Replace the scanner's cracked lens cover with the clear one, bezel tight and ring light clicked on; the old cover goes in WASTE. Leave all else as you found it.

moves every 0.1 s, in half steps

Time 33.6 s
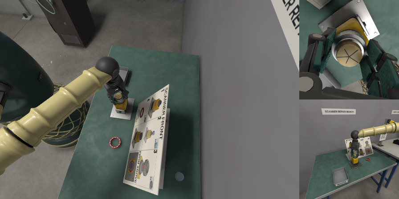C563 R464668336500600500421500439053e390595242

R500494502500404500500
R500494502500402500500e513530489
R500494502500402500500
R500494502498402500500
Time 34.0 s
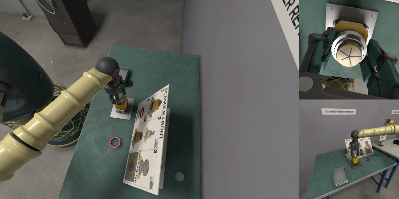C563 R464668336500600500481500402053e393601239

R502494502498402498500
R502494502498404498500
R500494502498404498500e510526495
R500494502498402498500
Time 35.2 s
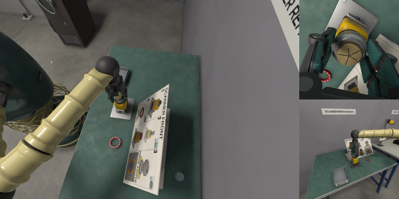C563 R464667336500600500599500510053e397613237

hold
R500488502
R500476500
R500468500
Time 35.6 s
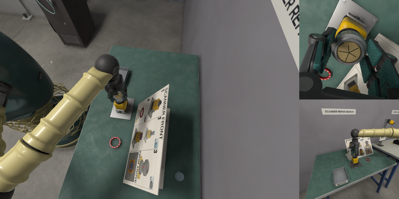C563 R464664336500600500599500510053e397612237

R498468502
R498466502
R500466500
R500476500
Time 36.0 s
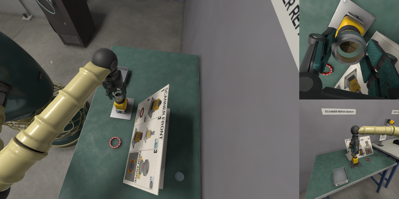C563 R464657336500600500599500510053e396609238

hold
hold
hold
R477490481500510500500
R454480460500520500500
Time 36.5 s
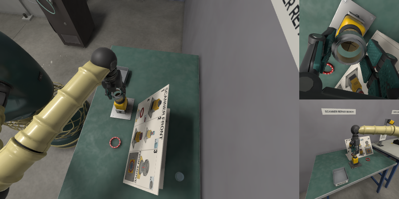C563 R462656335500600500600500507053e394609236

R439482445500528498500e449516443
R437494443500534500500
R437510441500536502500
R439522443500538502500
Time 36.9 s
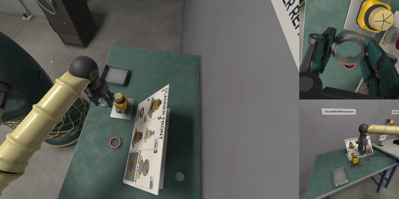C563 R449654323501600500599499483053e381613223

R445540447500538502500
R454556454500538502500
R462570462500538502500
R469576470500536500500
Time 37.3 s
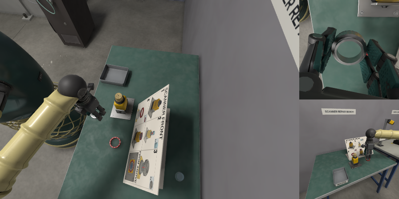C563 R438666312500600500590500456053e371622213

R477582479500536500500
R485584485500538500500
R491586490500536500500
R492584494500534500500e497536490
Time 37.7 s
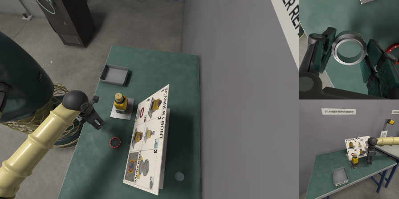C563 R434685308500600500574500433053e367629209

R496572498500524500500
R498556500500512500500
R498534500
R500518500
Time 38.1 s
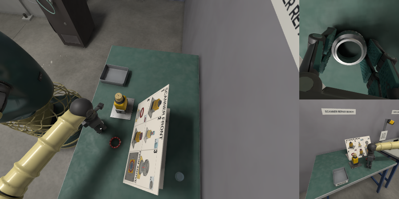C563 R433698308500600500565500424053e367634208

hold
R500502502
hold
hold
R500502502500500500523
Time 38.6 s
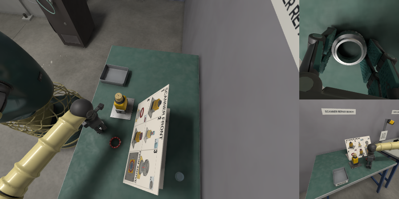C563 R433698308500600500565500424053e367634208

hold
hold
hold
R500480500500500498487
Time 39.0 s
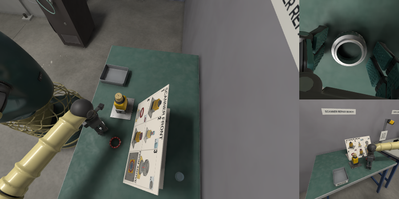C563 R433698308500600500565500424076e367634208

R500450500500502496500
R500430504501508490500
R504424508503514482500
R507426510505520476500
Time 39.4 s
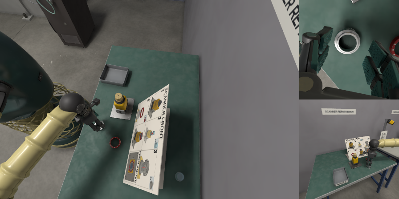C563 R434683309510599501559495419063e364632207

R511430515505522472500
R515436523505520472500
R521438529507520472500
R524440531509520472500
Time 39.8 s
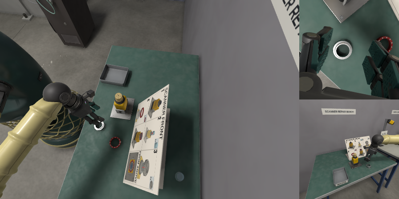C563 R438669314531595502543488411063e362627207

R528444535511520473500e513482513
R532450540511520473500
R538458542511520473500
R542462546513518473500
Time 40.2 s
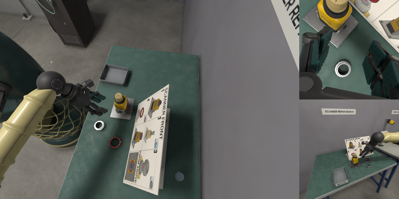C563 R446659322550586503526488404063e366622211

R544466546515516473500
R546472546517516471500
R550478547517516471500
R552486543515514475500
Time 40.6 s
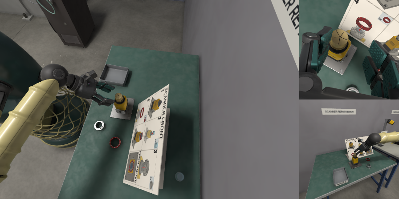C563 R457653332567574506513496401063e373617216

R550494539513512481500
R537498528509508486500
R517500513
hold
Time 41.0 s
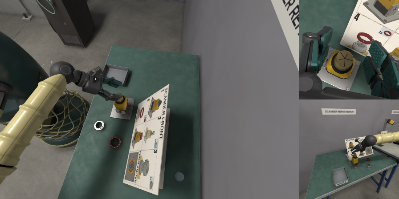C563 R463653337573568506508500400063e378614221

hold
hold
hold
R506516500
R514532501
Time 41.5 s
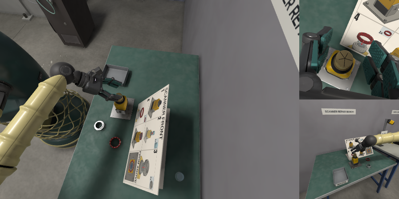C563 R464654336573568506508500400063e378615221

R512536503
R502530502e508518498
R498522502
R500514500
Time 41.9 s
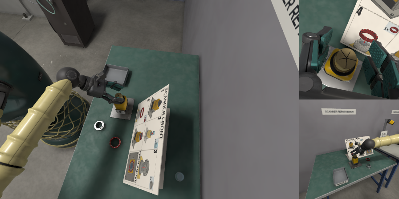C563 R465661336573568506508500400063e380618221

R500506502
hold
hold
R500500500500500500463
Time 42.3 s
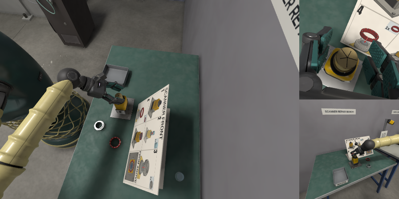C563 R465662337573568506508500400063e381618221

hold
hold
hold
R500496502
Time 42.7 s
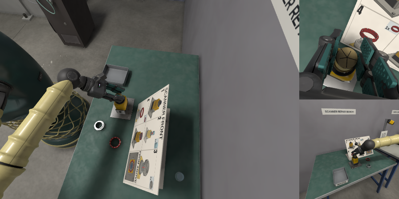C563 R465662336573568506508500400034e380618221

R500486502
R500472502
R498462502500500500490
R498458502
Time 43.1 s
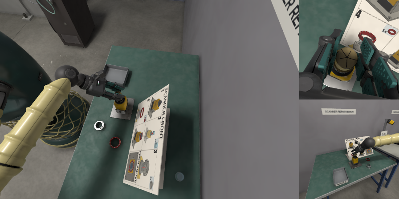C563 R465657337573568506508500400034e380616221

R500472500
hold
hold
hold
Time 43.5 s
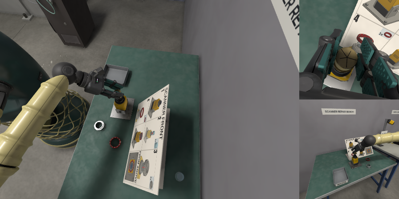C563 R465653336573568506508500400034e379615221

hold
hold
R491494530500496500500
R481490561500492500500
R474492585500488500500
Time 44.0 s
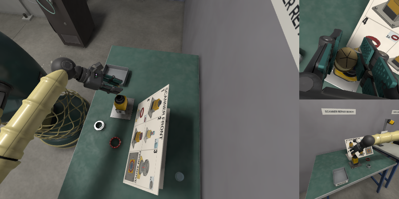C563 R463652345573568508512500401034e382612225

R469500595500484500500e544472548
R469510597500482500500
R469518597500480500500
R469524597500480500500
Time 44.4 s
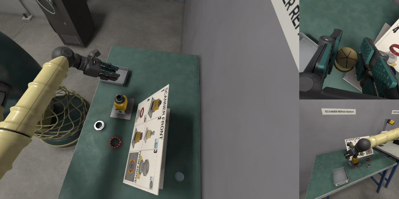C563 R456655366571568518525499403034e392605236

R469530593502482500500
R472540589502482500500
R474550585500482500500e551506557
R476562575500482500500
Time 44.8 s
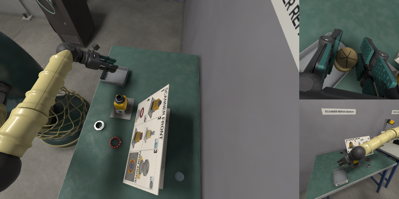C563 R451664385568568527537499407034e403603250

R481570565502482500500
R488568545502486500500
R493560526500492500500
R498536510500496500500
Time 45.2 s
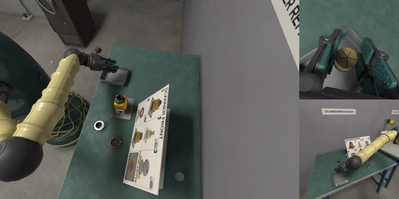C563 R448678394566568533545500411034e412608258

hold
R498500500
hold
R500506502
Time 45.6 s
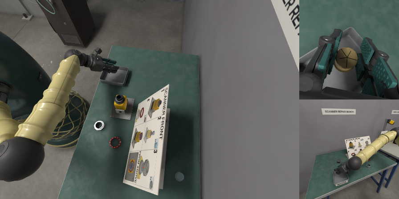C563 R448679394566568533545500411034e412609258

R494530502
R490556503
R492562504
R496550502
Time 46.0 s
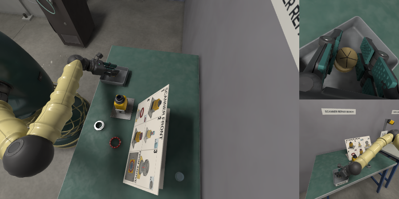C563 R447690395566568533545500411034e416614261

R498532500
R500518500e508518500
hold
hold
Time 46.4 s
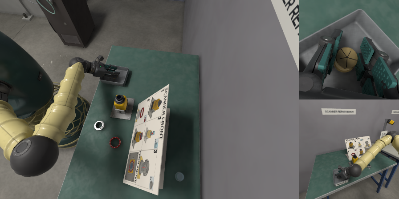C563 R447693395566568533545500411034e418618261

hold
R500500502500500500515
R500500500500500500514
R500500500
